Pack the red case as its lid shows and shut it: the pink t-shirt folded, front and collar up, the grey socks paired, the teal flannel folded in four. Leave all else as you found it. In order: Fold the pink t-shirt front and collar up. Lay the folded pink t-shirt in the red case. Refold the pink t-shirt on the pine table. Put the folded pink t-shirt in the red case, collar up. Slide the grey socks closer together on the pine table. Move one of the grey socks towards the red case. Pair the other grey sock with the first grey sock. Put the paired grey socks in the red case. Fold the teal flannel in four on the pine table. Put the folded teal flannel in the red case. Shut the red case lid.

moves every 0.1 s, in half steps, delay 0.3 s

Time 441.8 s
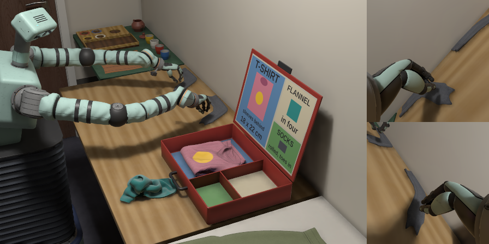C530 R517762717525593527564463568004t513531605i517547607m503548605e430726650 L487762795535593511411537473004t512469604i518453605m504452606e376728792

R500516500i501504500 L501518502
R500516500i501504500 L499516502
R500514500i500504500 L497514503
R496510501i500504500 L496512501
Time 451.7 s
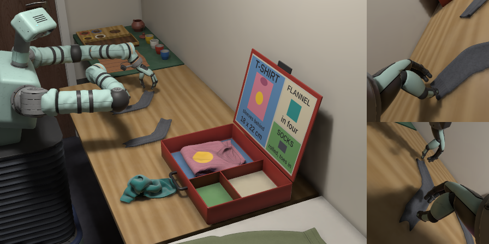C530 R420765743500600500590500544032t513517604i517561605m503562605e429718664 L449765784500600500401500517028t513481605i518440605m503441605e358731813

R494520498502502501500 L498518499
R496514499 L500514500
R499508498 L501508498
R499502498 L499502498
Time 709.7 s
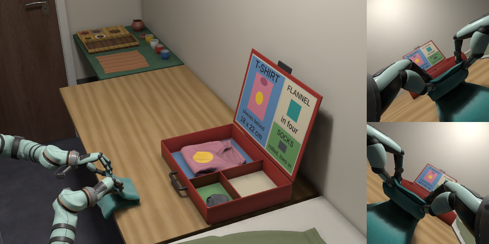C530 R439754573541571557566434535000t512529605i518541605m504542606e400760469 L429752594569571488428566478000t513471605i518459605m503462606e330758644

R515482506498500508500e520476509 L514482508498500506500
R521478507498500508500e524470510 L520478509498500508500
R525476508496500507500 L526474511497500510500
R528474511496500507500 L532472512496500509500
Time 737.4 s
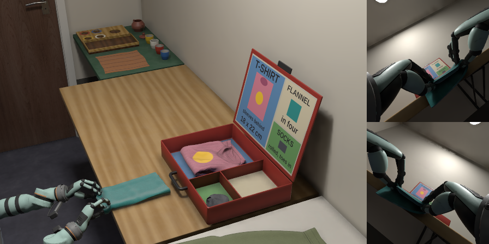C530 R426773571564537567532408521005t513534604i518541605m504561603e367784466 L417773591593537498463592492000t512470604i517458605m504458605e296790591

R498490499502500501500t506538476i495472482m500498500 L498492501498502499500t506463478
R498488501t505538476m500498500 L496488501
R498486501 L496486501
R498486501t505538476 L497484503m501514492
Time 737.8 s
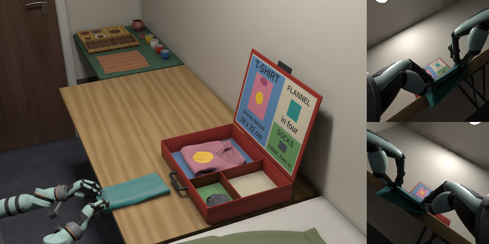C530 R426773570564537567532408521002t513535604i518542605m504557602e367784466 L417773591593537498463592492000t512470604i518459605m503459605e296790592

R498486501t505539475 L497484503
R498488501m500499500 L499486504
R499490502 L499490504
R501492504t505539476 L500494506
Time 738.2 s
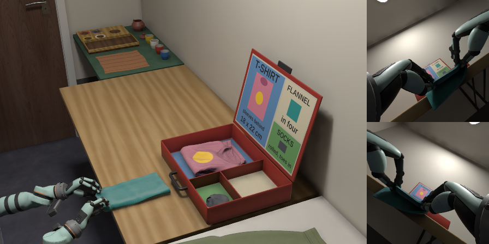C530 R426771571564537567532408520000t513536604i519542606m504555602e367784467 L417770592593537497463592492000t512470604i518459605m504459605e296790595

R502492507 L502494507
R502494507t505539476 L502494507
R503494505m500499500 L504494509
R503494505t505539475 L504494507
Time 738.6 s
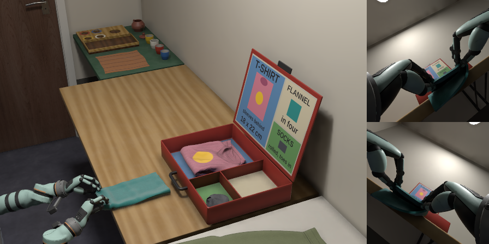C530 R426769572564537567532408520000t514537605i519543606m504555602e368784468 L417769593593537497463592492000t512470604i518459605m504459605e297790597

R501494504 L501496504
R499496502t505539475 L499498504
hold
hold
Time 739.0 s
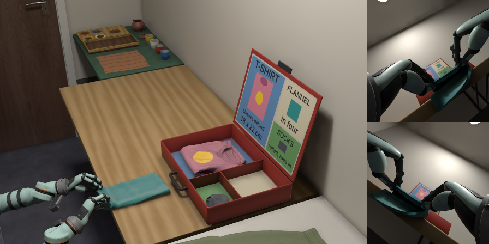C530 R427769573564537567532408520000t514538605i519544606m504554602e369784469 L419768594593537497463592492000t512470604i518459605m504459605e298790598

Rt505539475 Lt506463479
L496498501501498498500t504473488i498515492m500505496
R500496500499500498500 Lt501502501i500488502m499481502
L496496501502500499500t501529502i500465502m500462501
Lt501537500i500461499m500465500
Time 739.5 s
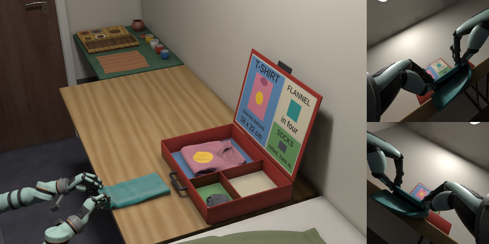C530 R427769573564537567532408520000t514538605i519544606m504554602e369784469 L419769595593537498463593492000t512470604i518459605m504459605e298790597

L496496499t500532498i499469497
L490494497t500514498i499487498m500489498
L485494494501500498500t500504499
L481494493
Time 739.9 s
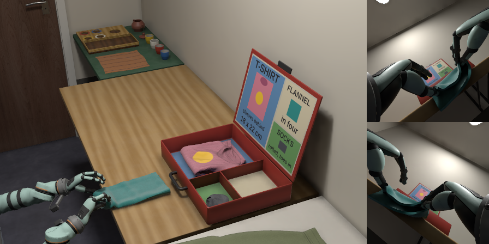C530 R427769573565537567531407521000t514538605i519544606m504554602e369784469 L418769595593536498464593493061t513497606i518424607m503424607e297790597

L481494493
L483494494501500498500
L483496495
L485500496501500498500
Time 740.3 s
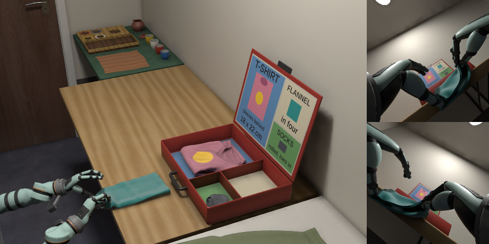C530 R427769573565537567531407521000t514538605i519544606m504554602e369784469 L415768594593536498464593493076t513505605i517416606m503416605e294790596

L489504495
L493506496
L493506496501500498500
R498498499 L491508496
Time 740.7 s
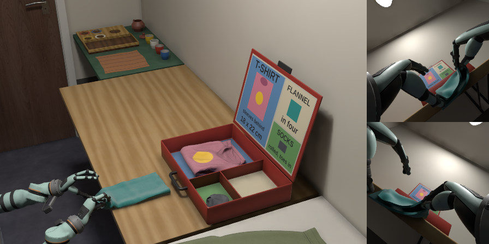C530 R427769573565537567531407521000t514538605i519544606m504554602e369784469 L412768593594535499465594493077t513505604i517416606m503416605e291790593

R496498499 L491508496
R496498499 L497506497501500498500
L500506500
R496500499 L500506500
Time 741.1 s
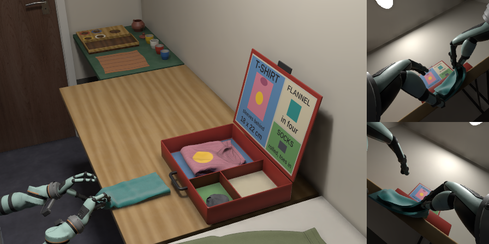C530 R427769573565537567531407521000t514538605i519544606m504554602e369784469 L410770592594534499466594494077t513505604i517416606m503416605e289790590

L500504500
R496500499 L500504500501500498500
L502504501
R497500497 L504506501
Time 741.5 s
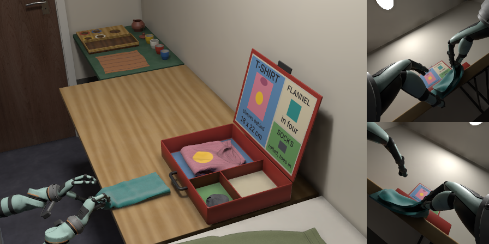C530 R427769573565537567531407521000t514538605i519544606m504554602e368784469 L410772592594533499467594494077t513505604i517416606m503416605e290790588

L504506501501500498500
L504504501
L504504501e509500506
R498498499 Le506500510
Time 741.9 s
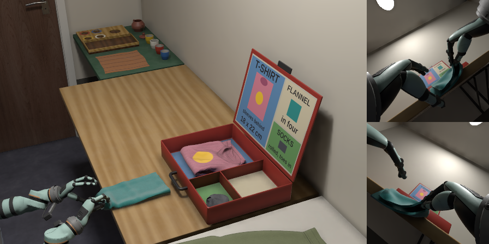C530 R426770573565537567531407521000t514538605i519544606m504554602e368784469 L411774592595532499468595494077t513505604i517416606m503416605e291790585

L499498502
hold
hold
hold
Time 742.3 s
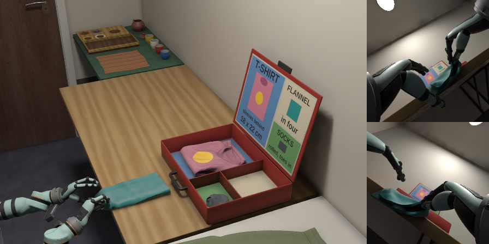C530 R426770573565537567531407521000t514538605i519544606m504554602e368784469 L412775592595531499469595494077t513505604i517416606m503416605e291790586

hold
hold
hold
hold
hold
hold
hold
hold
hold
hold
hold
hold
hold
hold
hold
hold
hold
hold
hold
hold
hold
hold
hold
hold
hold
hold
hold
Ri494469481
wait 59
R496496501 L505498497502504499500
R496496501499498502500 L510500494505506497500
R498496499499496502500 L516502494505508497500
R501496498500496500500 L520500495505508497500
R501498498498496499500 L519500497502506499500
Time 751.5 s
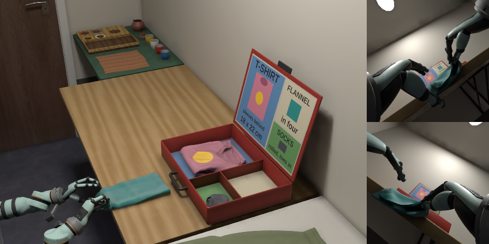C530 R426770573564537567532407521000t514538605i519545606m504554602e368784469 L413775592595531498469595496077t513505604i517416606m503416605e293790587

R499498498498496499500 L517498498
R499496496498496499500 L518496501502500501500
R499496496498496499500 L518494501
R498496499498496499500 L515496500502500501500
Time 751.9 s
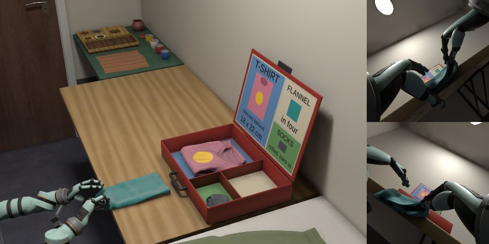C530 R426770573562538569531408523000t514538605i519545606m504554602e369783467 L418776591595529494471596500077t513505604i517416606m503416605e297790590

R498496499 L508496500
L502498501
hold
hold
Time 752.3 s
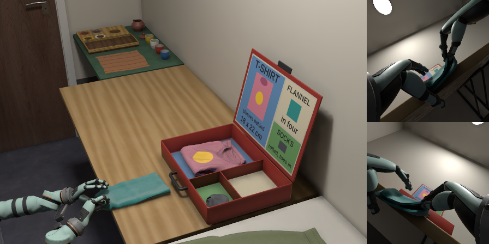C530 R426770572560539570530408525000t514538605i519545606m504554602e371782466 L422776591595530494470596501077t513505604i517416606m503416605e301790591

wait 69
Lt500499500m500501500
L498494501t500495500i500504500m500505500
L498492501
L498490499499500502500t500495500m500505500
L496490499t500495500i501503500m500505500
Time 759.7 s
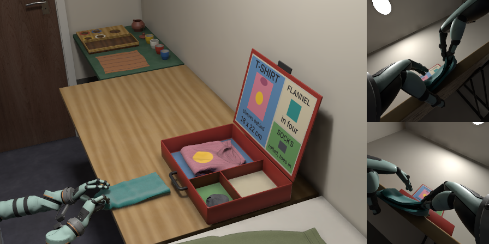C530 R426770572560539570530408525000t514538605i519545606m504554602e371782466 L422776591595530494470595501073t513503605i517417606m503418605e301790592

L496492501t500495500m500505500
L496492501t500495500i500503500m500505500
L496490499t500495500i500503500m500505500
L496492499t500496500i500503500m500505500
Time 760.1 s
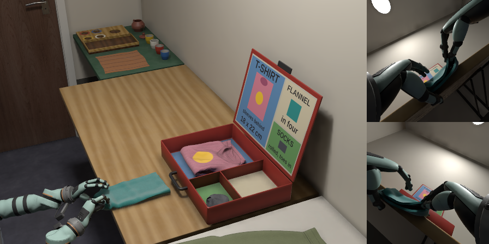C530 R426770572560539570530408525000t514538605i519545606m504554602e371782466 L422774591595531494469595501061t513497605i518422606m503424605e301790593

L494492498t500496500i500503500m500505500
L492490498t500496500i500503500m500505500
L492490498t500496500i500503500m500505500
L494492498t500496500i500503500m500505500
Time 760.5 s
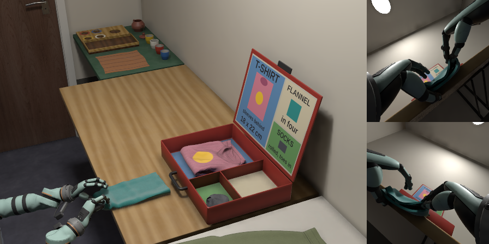C530 R426770572560539570530408525000t514538605i519545606m504554602e371782466 L421773591595531494469595501052t513492605i518425606m503431605e300790594

L494492498498500501500t500496500i500503500m500505500
L492492500t500496500i500504500m500505500
L492492500t500496500m500505500
L492492498t500496500i500504500m500505500
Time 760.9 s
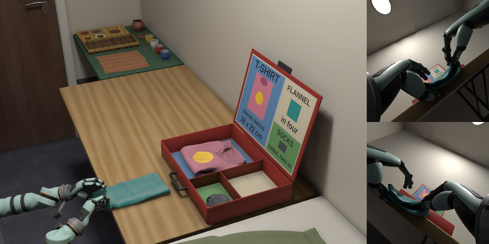C530 R426770572560539570530408525000t514538605i519545606m504554602e371782466 L420772591595531494469595500042t513487605i518429606m503437605e299790594

L494492498t500496500i500505500m500505500
L494492498t500496500i500505500m500505500
L494494498499500502500t500496500i500506500m500505500
Lt500496500i500507500m500505500
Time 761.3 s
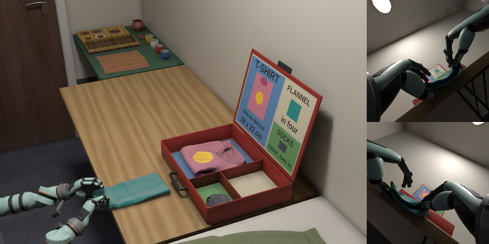C530 R426770572560539570530408525000t514538605i519545606m504554602e371782466 L418771591595531494468595500032t513483605i518434606m503443605e298790595

L496496499499500504500t500496500i500507500m500505500
Lt500495500i500507500m500505500
L496496501499502504500t500495500i500507500m500505500
L496498501t500495500i500507500m500505500
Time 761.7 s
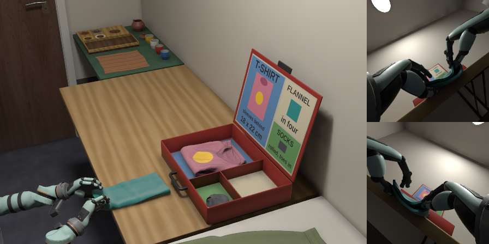C530 R426770572560539570530408525000t514538605i519545606m504554602e371782466 L418771590594533494466594499020t513478605i518442606m503449605e297790597

L496498499498500501500t500495500i500507500m500506500
L496500499497500503500t500495500i500507500m500506500
L496498499499500504500t500494499i500508499m500506499
L496496499499500504500t500493499i500508498m500506499
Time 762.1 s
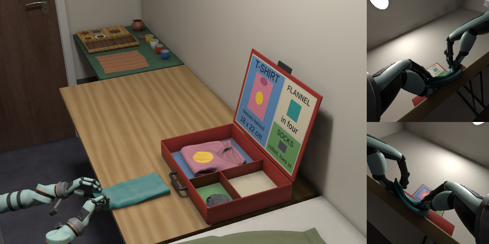C530 R426770572560539570530408525000t514538605i519545606m504554602e371782466 L417771590593535493464593499008t513473605i518450606m503455606e297790599

L498496499499500504500t500497499i500508498
L498496499m501503498
L498496499499500502500t501489497i499505498m501506497
Lt503473490i498513493m501510494
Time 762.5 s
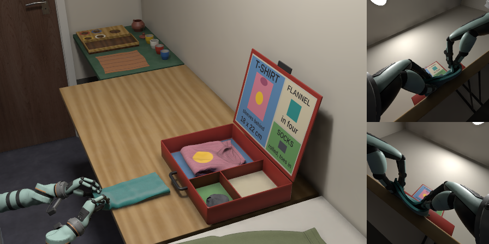C530 R426770572560539570530408525000t514538605i519545606m504554602e371782466 L417771590592538492461592498004t512473606i518456606m503458607e297790601

L498496501t505461480i497521488m502515491
Lt506458476i497524485m501517490
hold
hold
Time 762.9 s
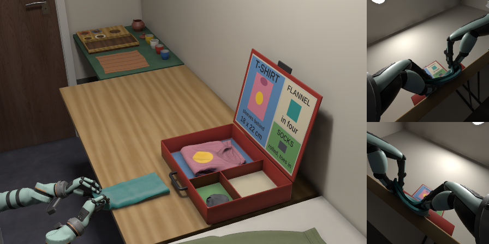C530 R426770572560539570530408525000t514539605i519545606m504554602e371782466 L417771590592539492461592497001t513472605i517458605m505458607e297790602

Li497525485
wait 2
Lt506459476
R500496500501498498500t504535479i495472484m500501500
R499496502t501512494i498491496m500509502
R498494501t499482501i500519501m500519503
R498494501501500498500t500469501i500530499m500520502
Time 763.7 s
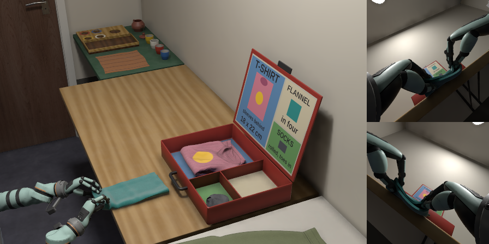C530 R426770572560539570530408525000t514538605i519545606m504554602e371782466 L417771590592539492461592497000t512471605i518459605m503458607e296790602

R497494497t501462499i498532498m500514501
R492492492t500475498i498518497
R488492489501500498500t499489498i499505499
R487492488t499496499e501498488
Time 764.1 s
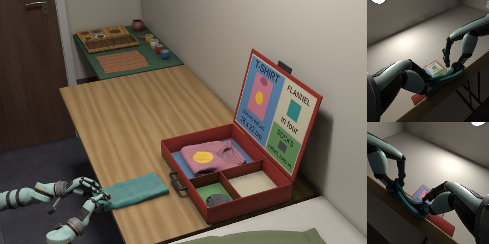C530 R426769573560538570529408525039t513519606i519567607m504573605e371782466 L417771590592539492461592497000t512471605i518459605m503458607e296790602

R487492488
R487492488t499498500
R487492488501500498500t499498500
R487494488
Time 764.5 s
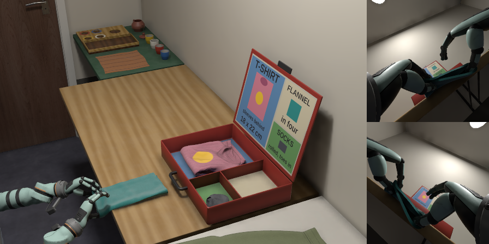C530 R424768570561537570528407525062t513502604i517577605m504577606e370782463 L417771590592539492461592497000t512471605i518459605m503458607e297790602

R488496491501500498500
R493500496
R495504497
R497506497501498498500t497498500
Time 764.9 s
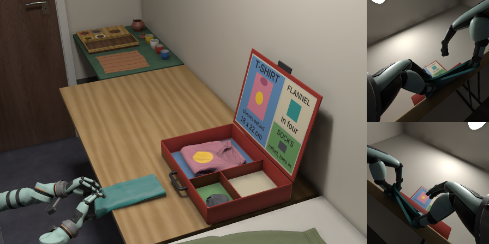C530 R421767568561536570527407524062t514502604i518577605m504577606e368782461 L417771590592539492461592497000t512471605i518459605m503458607e297790602

R497506497
R495506497t496497500
R496508499
R502510501499500498500t496496499
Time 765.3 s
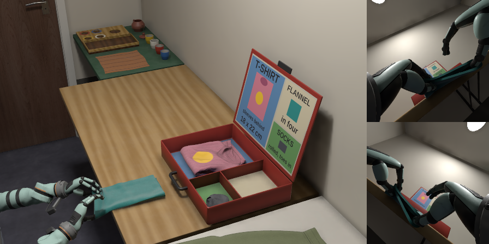C530 R421769567561535571526406524061t514503605i518577605m504577606e367783460 L417771590592539492461592497000t512471605i518459605m503458607e297790602

R504510501t495495499
R506510500501500498500
R508508502t495494499
R511504505t494493498
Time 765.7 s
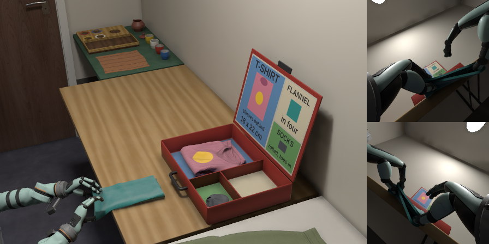C530 R421771568561535571525406524060t514504605i518577605m504577606e366783461 L417771590592539492461592497000t512471605i518459605m503458607e297790602

R514502508
R516500510t494493498
R514500510499500498500
R514500510t494495499
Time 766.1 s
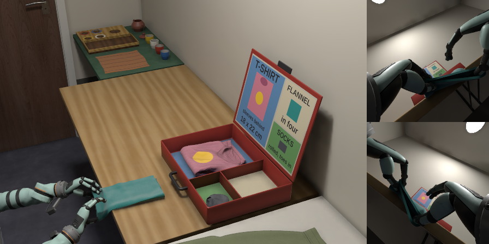C530 R423773569561534571525406523061t514503605i518577605m504577606e368783463 L417771590592539492461592497000t512471605i518459605m503458607e297790602

R514500510501500498500t494495499
R516500510
R512500509t495496499
Rt495497499
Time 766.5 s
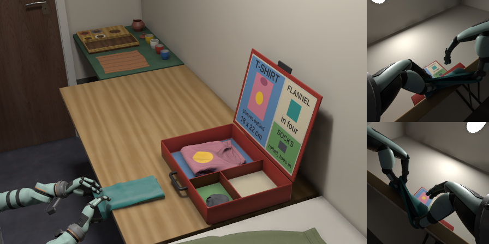C530 R426773572562533571524406523064t512501604i518577605m504577606e371782465 L417771590592539492461592497000t512471605i518459605m503458607e297790602

hold
Rt496498499
R501498498
Rt496498500
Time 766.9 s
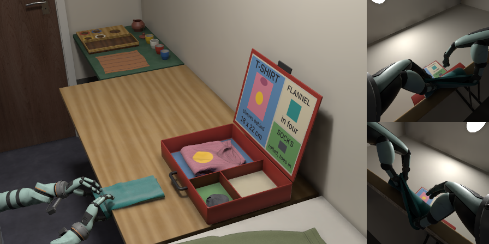C530 R428773573562533572524406523064t512501604i518577605m504577606e372782467 L417771590592539492461592497000t512471605i518459605m503458607e297790602

Rt497499500e488506507
Re474512512
R495494495t497500499
R490492489500498500500t497499499 L496496499
R485488488500496500500
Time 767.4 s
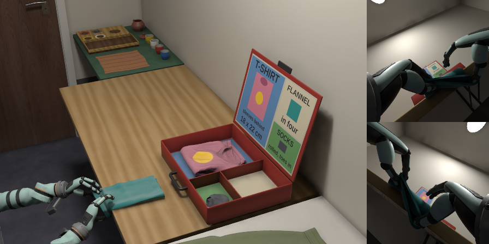C530 R429773573562533572524406523062t512502604i518577605m504577606e369784468 L417771590592539492461592497000t512471605i518459605m503458607e297790602

R481484487500494500500
R483480487501490502500
R487476493503488505500t499499500
R491472494502488507500
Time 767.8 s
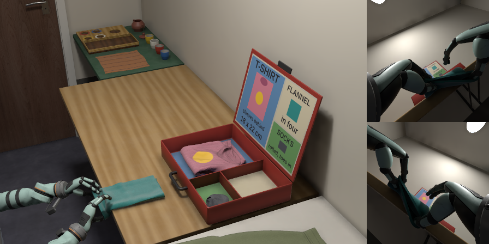C530 R426771571560533573524406523061t511503604i518577605m504577606e367784465 L417771590592539492461592497000t512471605i518459605m503458607e296790602

R493470494502486507500e506496491
R499470498502486507500t500501500e514492493
R504472501504486507500t501500500
R508476502506486508500t502500501
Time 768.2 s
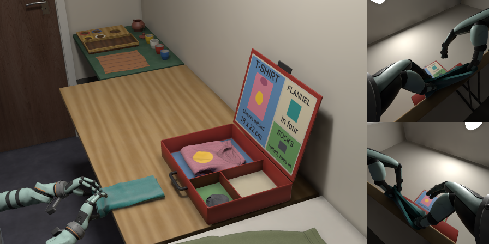C530 R423767569550535579526407524062t511502604i518577605m504577606e368783462 L417771590592539492461592497000t512471605i518459605m503458607e296790602

R510482503504486509500 L499496502
R512484503504488507500 L501496502
R514490504505488505500 L502496501
R514496504505490505500 L502494501
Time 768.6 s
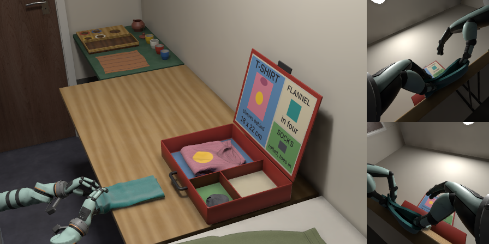C530 R425762570539535585530408524062t512502605i518577605m504577606e372780461 L417771590592539492461592497000t512471605i518459605m503458607e297790602

R514498504505490505500 L503494503
R514496504503490505500 L503496503
R514496504503490505500 L504496501
R512498503505490505500
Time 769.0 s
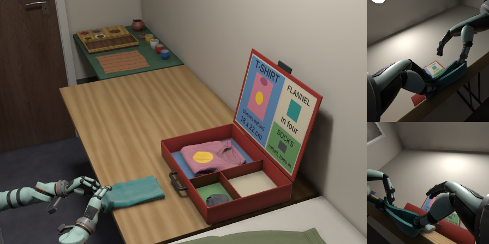C530 R428762571530533589531408524062t513502605i518577605m504577606e365786471 L418770591592539492461592497000t512471605i518459605m503458607e298789603

R508496500505490505500 L500496500
R503494497503492503500
R500494492501496502500 L500496500
R499494487501496502500
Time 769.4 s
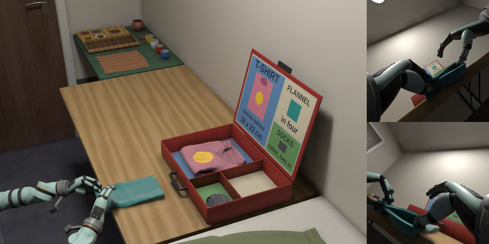C530 R431761572521532592533409524062t513502605i518577605m504577606e367785474 L419770591592539492461592497000t512471605i518459605m503458607e298789603

R498494485
R499494481500498500500
R499492479500496500500
R500492477502496501500
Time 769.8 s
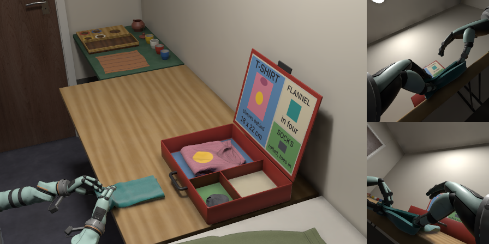C530 R431761569518531593534409524062t513502605i518577605m504577606e367785472 L419770591592539492461592497000t512471605i518459605m503458607e299789603

R499492479
R499492481502498501500
R498494483502496501500
R499496487
